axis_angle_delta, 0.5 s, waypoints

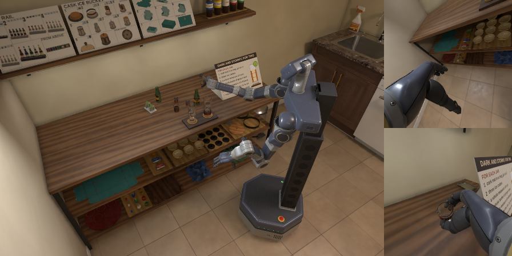R 691 -445 128, 57 -32 -76, -22 -95 24, 35, tips 15 21 124, 24 71 125, 6 71 125, -10 43 56, -22 42 51. L 379 312 63, 0 -4 -100, -100 4 -1, 96, tips 15 12 123, 21 -106 124, 4 -106 125, -13 -107 122, -28 -104 102. Base. Camera 263 1383 1328, 21 -71 -67, -97 -26 -3

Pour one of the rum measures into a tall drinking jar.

right position: 1.4 -3.3 -5.5; rotation: 0.64 -0.41 -0.65 17.5; gripper: 2.1; thumb: 0.2 2.3 -0.6; index: -0.1 -1.2 -0.3; middle: 0.0 -1.1 -0.4; ring: 0.0 -0.1 0.1; little: 0.0 0.0 0.0
left position: 0.0 0.1 0.0; rotation: 0.64 -0.06 0.77 0.2
base: 0.0 0.0 0.0
